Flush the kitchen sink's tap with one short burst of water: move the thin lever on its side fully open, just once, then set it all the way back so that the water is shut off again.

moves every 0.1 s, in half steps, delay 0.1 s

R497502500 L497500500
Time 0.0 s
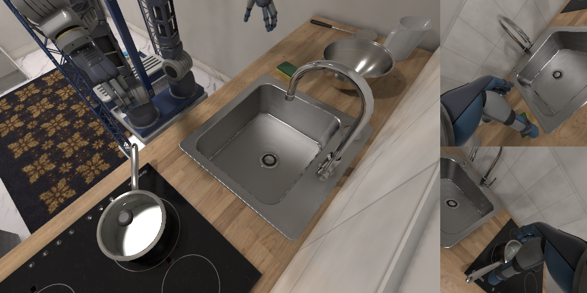C556 R431584349500600500573500431080t513490603i518589604m503590605r489590602e384571434 L522594440500600500427500568081t513510603i518411604m503411605r489410602e430571487

R497496500 L497496500
R496484499e504484496 L497484500e511484494
R494470500e503466497 L494468500e510466496
R494456500e503456494 L494454500e511456494
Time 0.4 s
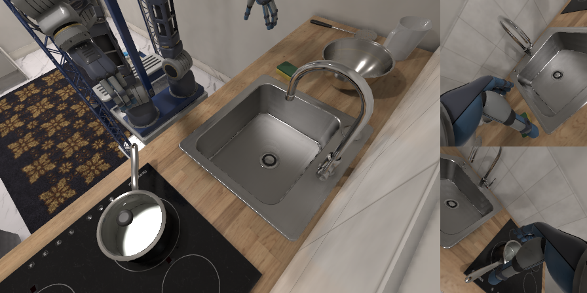C556 R431580349500600500573500431080t513490603i518589604m503590605r489590602e384568434 L522590440500600500427500568081t513510603i518411604m503411605r489410602e430568487

R497448500e507458490 L497448500e515458493
R497452500e507458490 L497452500e515458493
R496458499e506458494 L496458499e514458494
R496460499e504458496 L496458499e513458495
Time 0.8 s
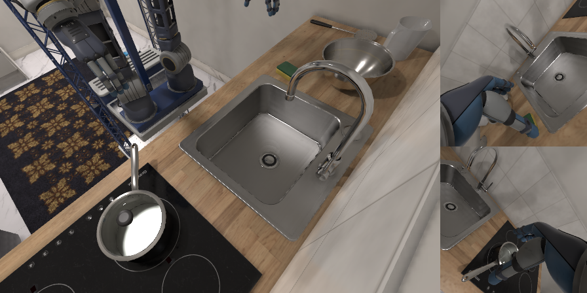C556 R431569350500600500573500431080t513490603i518589604m503590605r489590602e384558434 L522580440500600500427500568081t513510603i518411604m503411605r489410602e431558487

R496462499e504458496 L496460499e511458494
R497462500e504458496 L497460500e511458494
R494464500e503458497 L496462502e511458494
R494472500e500460500 L496472499e508460497
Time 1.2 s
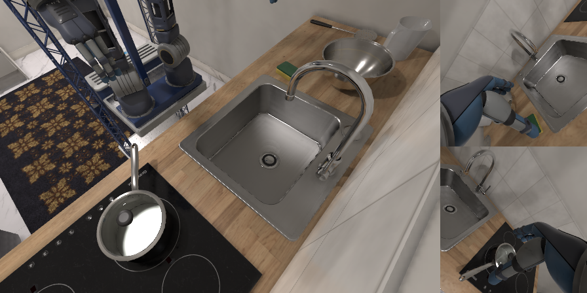C556 R431560349500600500573500431080t513490603i518589604m503590605r489590602e384549434 L522571440500600500427500568081t513510603i518411604m503411605r489410602e431549487

R496488499e501476499 L496488499e510476496
hold
L496500502
hold
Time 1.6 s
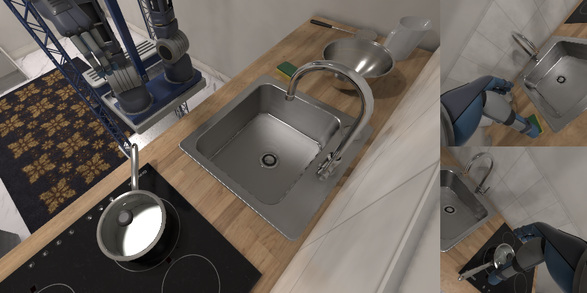C556 R431559349500600500573500431080t513490603i518589604m503590605r489590602e384546434 L522569440500600500427500568081t513510603i518411604m503411605r489410602e430546487

hold
R504506496501500496500t500504501i500496501m500495500r500495500
R515512493503500494500t500512501i500488501m500488500r500488500
R529522487504502490500t500511501i500487501m500488500r500488500
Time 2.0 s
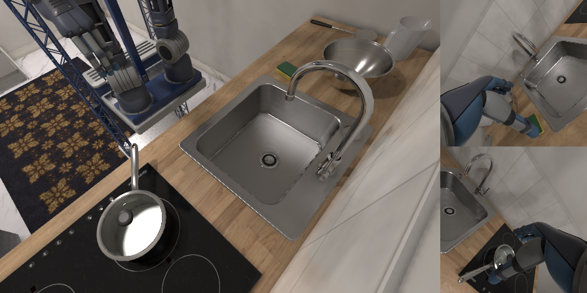C556 R433560349502600501573499431078t513494604i518584605m503585605r490585602e384546434 L522569440500600500427500568081t513510603i518411604m503411605r489410602e430546487

R545532479507502484500t500513500i500488500m500488500r500489500
R560542475508502480500t500511500i500490500m500488500r500488500
R570546470509504479500t500512500i500489500m500488500r500488500
R577550468512504476500t500505500i500498500m500499500r500494500
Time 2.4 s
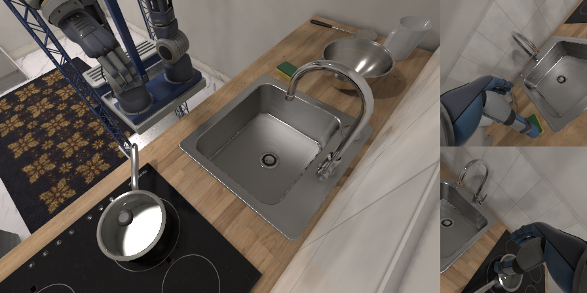C556 R447568344515599506571494430048t513508605i518569606m503570605r490570602e387546429 L522569440500600500427500568081t513510603i518411604m503411605r489410602e430546487

R578554467512504473500t501518498i500491499m500496499r500495500
R580554468509504473500t500503500i500497500m500496500
R581554470509504473500t500508499i500493499m500495499
R583554468511502474500t500496500i500501500m500497500
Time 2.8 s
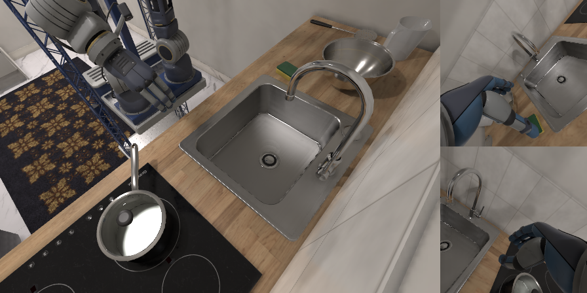C556 R466579337534593514567486427034t513518604i518563605m503565605r490565602e393548420 L522569440500600500427500568081t513510603i518411604m503411605r489410602e430546487

R583554468511502474500t500497500i500501500
R583554471511504474500
R581554473511504474500
R581554473511504474500
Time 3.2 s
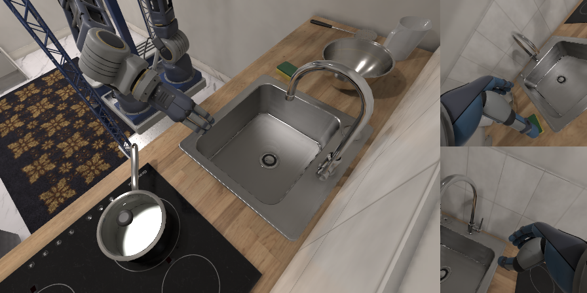C556 R485591331551583521562481424036t513515604i518564605m503564605r490565602e401552409 L522569440500600500427500568081t513510603i518411604m503411605r489410602e430546487

R583554474512504473500
R584554475511504471500
R586552477509504473500
R586552477511504474500
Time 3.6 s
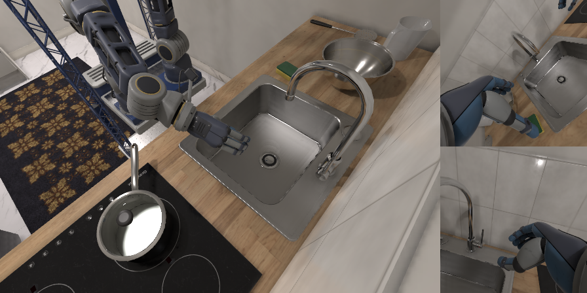C556 R505602325567570526556475421036t513515604i518564605m503564605r490565602e408559395 L522569440500600500427500568081t513510603i518411604m503411605r489410602e430546487

R586552480511504474500
R586552482511504474500
R589552485512504473500
R587550487511504474500
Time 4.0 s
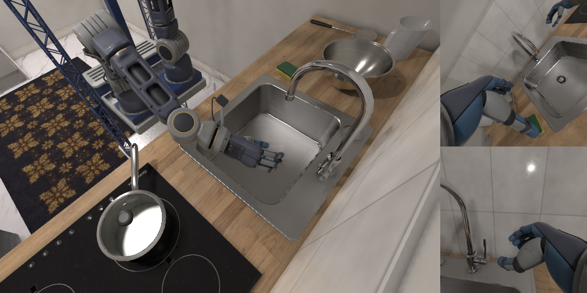C556 R526613321579553529549473417036t513515604i518564605m503564605r490565602e417572382 L522569440500600500427500568081t513510603i518411604m503411605r489410602e430546487

R583546491509504476500
R578540497508504480500
R571536498505504486500
R559530501503502491500
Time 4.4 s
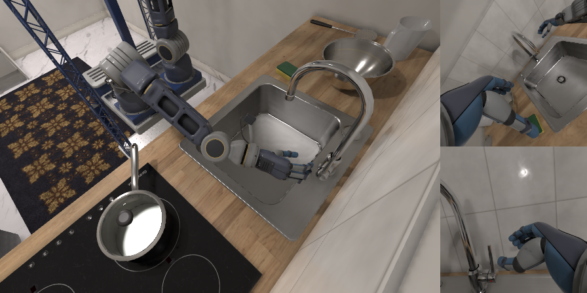C556 R544621320587540530543471414036t513515604i518564605m503564605r490565602e429587374 L522569440500600500427500568081t513510603i518411604m503411605r489410602e430546487

R547522503
R531514505
R518508504
R506504503
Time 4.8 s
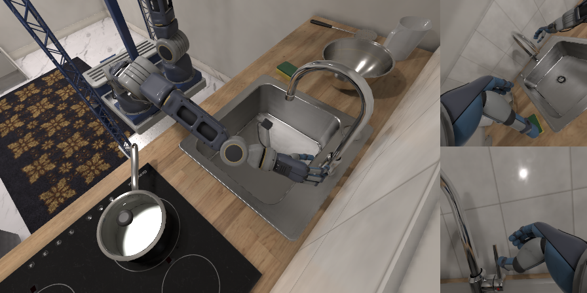C556 R552625320587538530542471414036t513515604i518564605m503564605r490565602e435595374 L522569440500600500427500568081t513510603i518411604m503411605r489410602e430546487

L496500499
hold
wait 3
R494500503
R492500503
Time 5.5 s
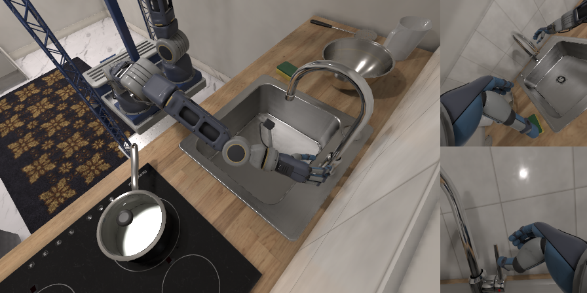C556 R553625320587538530542471414036t513515604i518564605m503564605r490565602e435595374 L522569440500600500427500568081t513510603i518411604m503411605r489410602e430546487

hold
R493500502
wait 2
R507506507t500505500i500495500m500496500r500495500
R522514512
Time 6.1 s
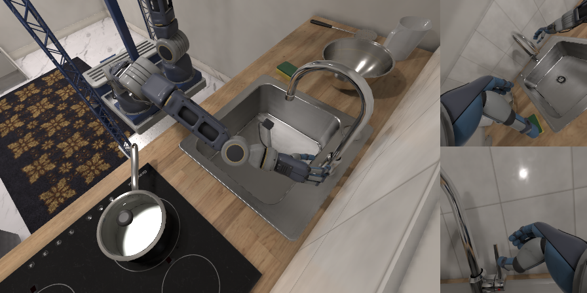C556 R552625320587538530542471414036t513515604i518564605m503564605r490565602e436595374 L522569440500600500427500568081t513510603i518411604m503411605r489410602e430546487

R530520515i500495500m500496500r500495500
R533518515t500504500i500495500m500496500r500495500
R529516513i500495500m500496500r500495500
R523514511t500503500i500495500m500496500r500495500
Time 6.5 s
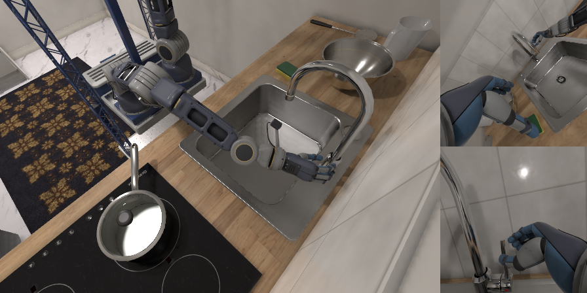C556 R560629323587538530542471414025t513520604i518558605m503559605r490558602e441601375 L522569440500600500427500568081t513510603i518411604m503411605r489410602e430546487

R510508507t500503500i500495500m500496500r500494500
Rt500504500i500495500m500496500r500495500
Ri500495500m500496500r500494500
Rt500504500i500495500m500496500r500494500
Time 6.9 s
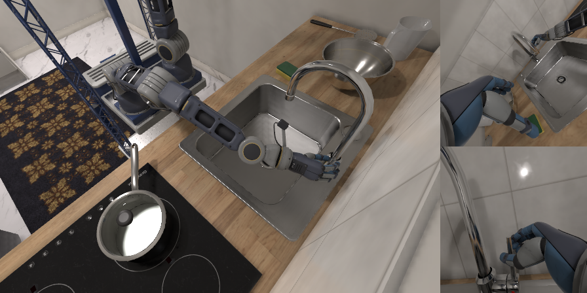C556 R563630324587538530542471414016t513524604i518552605m503554605r490552602e443603375 L522569440500600500427500568081t513510603i518411604m503411605r489410602e430546487

Rt500504500i500495500m500496500r500494500
Rt500504500i500499500m500496500r500494500
Rt499504500m500496500r500495500
Rt499504500m500496500
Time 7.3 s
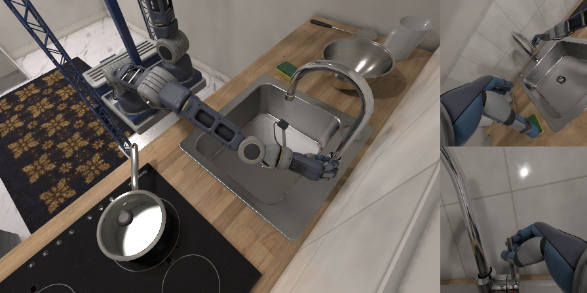C556 R563630324587538530542471414008t513528604i518549606m503549605r489545603e443603375 L522569440500600500427500568081t513510603i518411604m503411605r489410602e430546487

Rm500495500
Rt500506498i500494498m500499499
R492500506t502517493i499487495m500496497
R489500509499500499500t503527486i499482492m500493495
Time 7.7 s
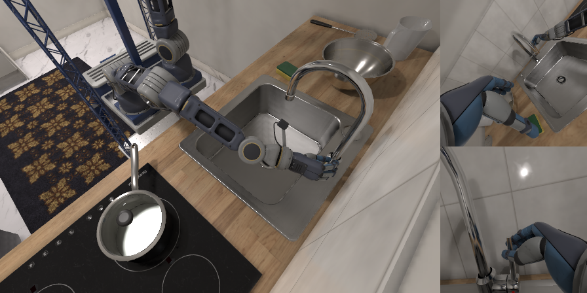C556 R563630324587539530542471414005t513531604i518549606m503549605r489542603e443603375 L522569440500600500427500568081t513510603i518411604m503411605r489410602e430546487

R483500512498500496500t503527486i499481491m501490495
R476502516497500494500t503525487i498480491r501496498
R472504520494500494500t502524488i498482492r501495497
R469506521494500494500i500483493m500489495r501493497
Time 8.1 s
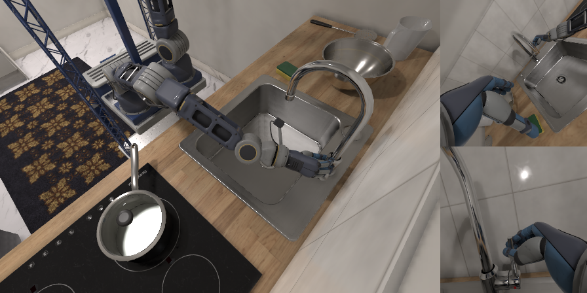C556 R560631327588537529541467415001t514533603i517546605m504549605r489544603e441598376 L522569440500600500427500568081t513510603i518411604m503411605r489410602e430546487

R469510521497500494500i499485493r501492496
R471514519497500494500
R472516518496500496500t503525487i501487494
R472518518497500497500i497491496r503489495
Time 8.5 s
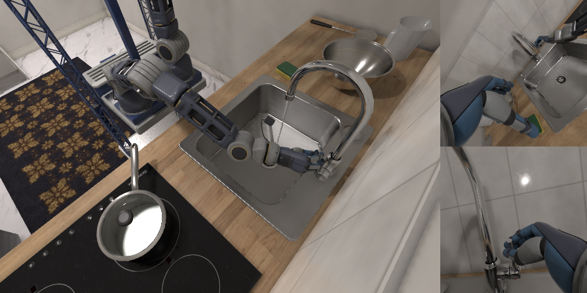C556 R556632331590534527540462417000t512532604i521541603m503549605r488547604e439594378 L522569440500600500427500568081t513510603i518411604m503411605r489410602e430546487

R474520516498500496500i496494497m501488494r503487494
R476520513
R479518510501500499500
R482518508501498499500t505526486i499488494m501488495r502488495
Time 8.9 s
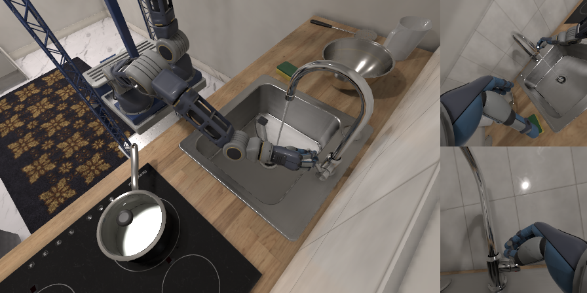C556 R553634333591531526538458418002t511534603i518544604m503552606r488551605e439592379 L522569440500600500427500568081t513510603i518411604m503411605r489410602e430546487

R483518506501498501500
hold
R483518503
hold
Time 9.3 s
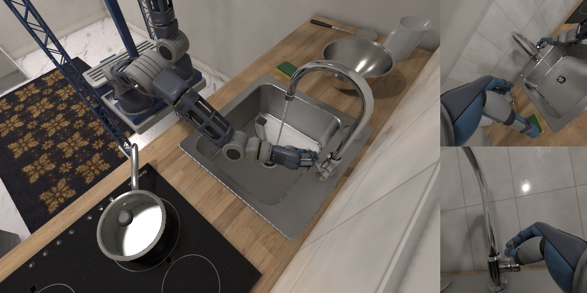C556 R553634334592531526538456418002t511535603i515546605m503554607r487553606e439592379 L522569440500600500427500568081t513510603i518411604m503411605r489410602e430546487

hold
R487516499
R490512496507500504500
R494504492509500505500
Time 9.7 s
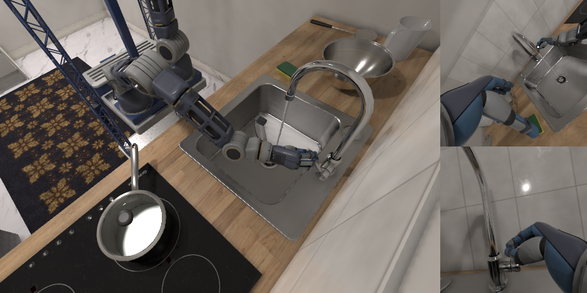C556 R553634334591531526538457418002t511535603i515545605m504553607r487552605e439592379 L522569440500600500427500568081t513510603i518411604m503411605r489410602e430546487

R500498486509500508500
R505492480509500508500i502487494m500488495r503489496
R509488476509500505500t506527486i502492496m500492496
R512488473507500504500
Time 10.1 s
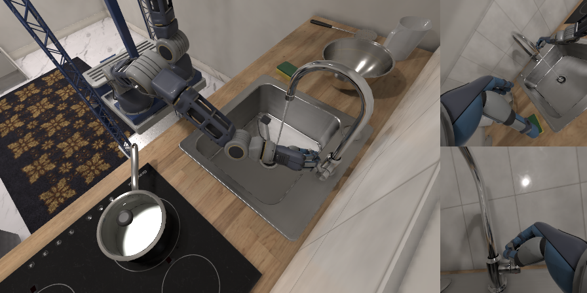C556 R556632332590535528540463416000t512531604i515540603m503548605r488547603e439593378 L522569440500600500427500568081t513510603i518411604m503411605r489410602e430546487

R513490471507500504500t505529484r501495498
R513492471507500504500
R513494471506500506500t502528485i498492496r501498499
R512496473506500506500
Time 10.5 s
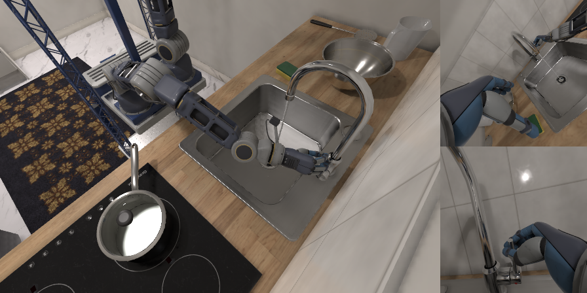C556 R561630327588537530542468415000t515533603i519542603m503547604r489544602e441599376 L522569440500600500427500568081t513510603i518411604m503411605r489410602e430546487

R508498474506502506500t500527486i498490495m500496499
R502502474i499489495r500499500
R499504477
R497504480t499525486i498488494m500498499r500496498
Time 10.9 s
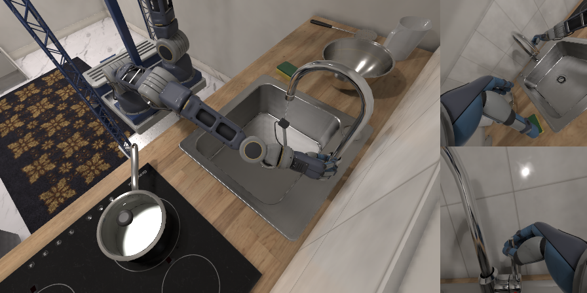C556 R564630324587539531543471415000t516534603i519543604m503545604r490543602e444605376 L522569440500600500427500568081t513510603i518411604m503411605r489410602e430546487

R493504485m500499500
Rt500524487m501496497
hold
hold
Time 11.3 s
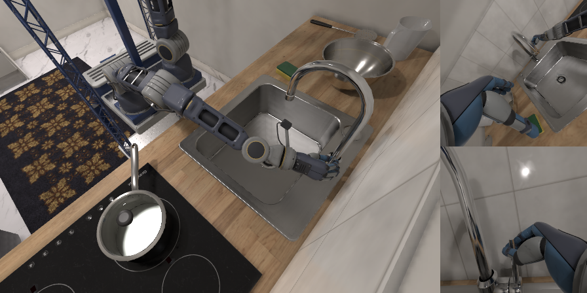C556 R565630324587538531543471415000t516533603i515541603m504542602r490541600e445607376 L522569440500600500427500568081t513510603i518411604m503411605r489410602e430546487

Rt500513495i501495498m500499500
R486504489t499500500i500501500m500501501r500501500
R486504492t499498500i500503500m500503501r500503500
R487504496t498498499i499505500m499505500r500505501
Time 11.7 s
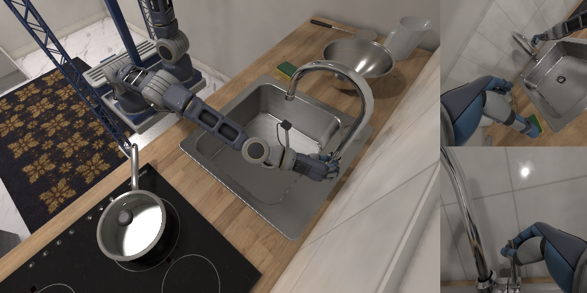C556 R565630323587539530543471414001t518529604i515541603m504543603r490541600e445607375 L522569440500600500427500568081t513510603i518411604m503411605r489410602e430546487

R487502502t497492499i499513501m499512501r500512501
Rt495483500i500520502m499516502r499521502e498510493
R490500504t494481500i500518502r500519501
R490502504t496489500i502512501m500512501
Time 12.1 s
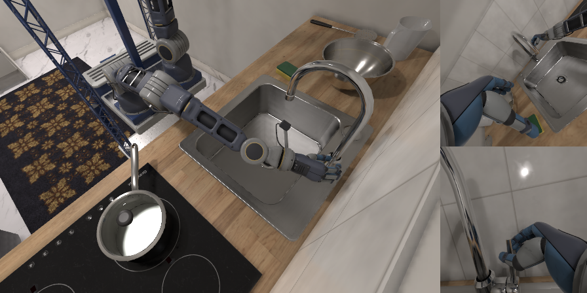C556 R564630322587539530542471414031t514515604i514559605m503558605r489560602e443606374 L522569440500600500427500568081t513510603i518411604m503411605r489410602e430546487

R485496505t499497501i503506501r500506500
R473492499t500502500r500503500
R457484495
R443480493t500497500i501506500m500506500r500506500
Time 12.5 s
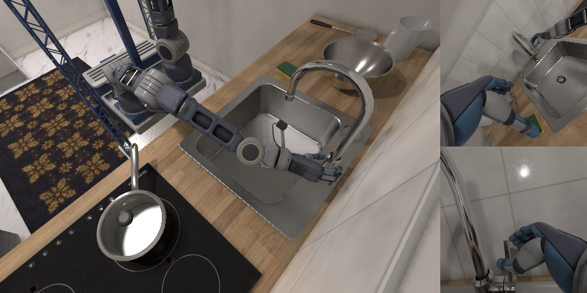C556 R559628322587539530542471414040t512513604i517565605m503565605r489566602e439601373 L522569440500600500427500568081t513510603i518411604m503411605r489410602e430546487

R429472493t500490500i500511500m500511500r500511500
R419468498
R414464506
R413462513
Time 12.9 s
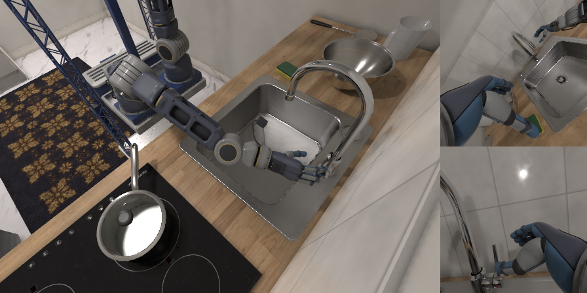C556 R543621321587539530542471414059t512504604i517575606m503575605r489576602e426587373 L522569440500600500427500568081t513510603i518411604m503411605r489410602e430546487

R413462519
R416466522
R421468524
R431472526
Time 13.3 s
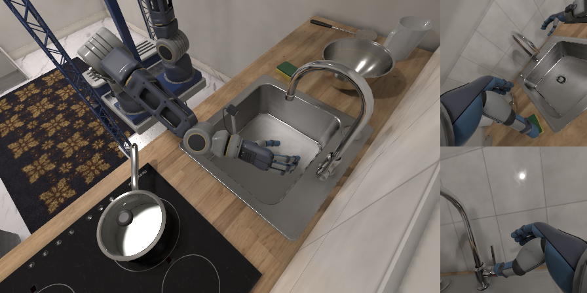C556 R526613326587539530542471414060t512503604i517576606m503576605r489576602e414572379 L522569440500600500427500568081t513510603i518411604m503411605r489410602e430546487

R450478521
R468486513
R483494506
hold
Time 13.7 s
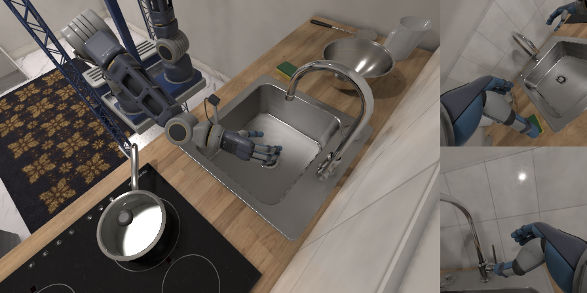C556 R519610329587539530542471414061t512503604i517576606m503576605r489576602e409567383 L522569440500600500427500568081t513510603i518411604m503411605r489410602e430546487

hold
hold
hold
hold
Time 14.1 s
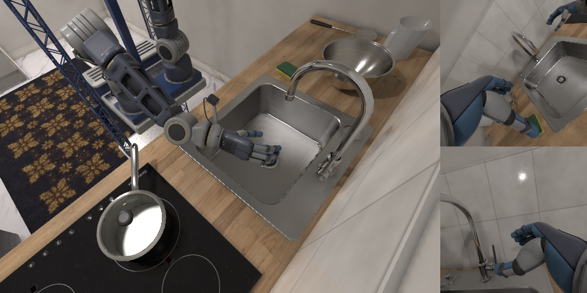C556 R519610329587539530542471414061t512503604i517576606m503576605r489576602e409567383 L522569440500600500427500568081t513510603i518411604m503411605r489410602e430546487

R497500500
hold
hold
R497500500
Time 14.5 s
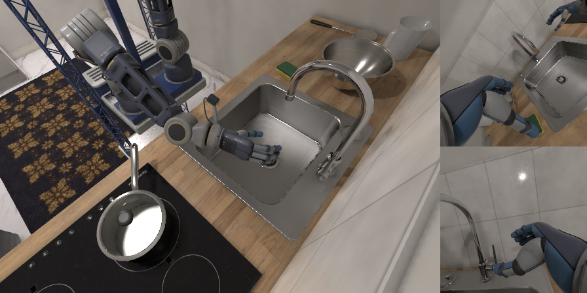C556 R519610329587539530543471414061t512503604i517576606m503576605r489576602e409567383 L522569440500600500427500568081t513510603i518411604m503411605r489410602e430546487

hold
hold
hold
hold
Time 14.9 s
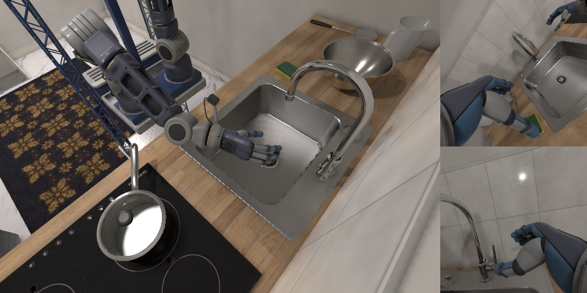C556 R519610329587539530543471414061t512503604i517576606m503576605r489576602e409567383 L522569440500600500427500568081t513510603i518411604m503411605r489410602e430546487

hold
hold
hold
hold
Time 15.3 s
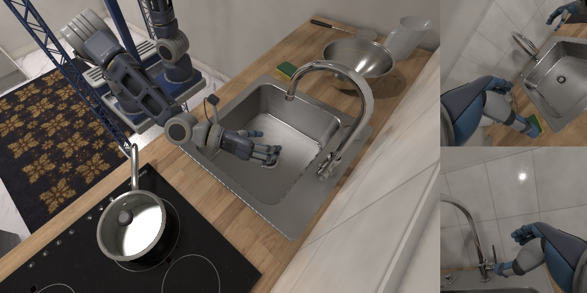C556 R519610329587539530543471414061t512503604i517576606m503576605r489576602e409567383 L522569440500600500427500568081t513510603i518411604m503411605r489410602e430546487

hold
hold
hold
hold
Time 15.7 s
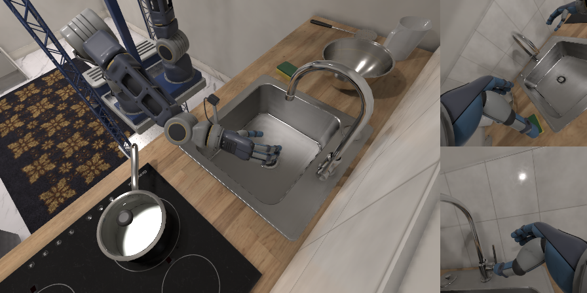C556 R519610329587539530543471414061t512503604i517576606m503576605r489576602e409567383 L522569440500600500427500568081t513510603i518411604m503411605r489410602e430546487

done
